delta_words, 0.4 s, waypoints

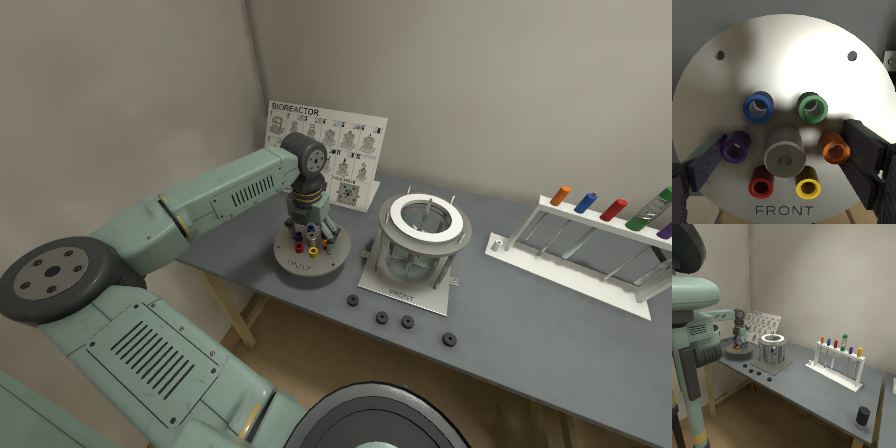R -62 486 431, 0 100 0, 93 0 -37, 99. Base. Head 22 45. Camera 1351, 0 70 71, 100 0 0

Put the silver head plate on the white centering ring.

R right 49 up 151 away 15 tipaway 0 close 10 B500500500
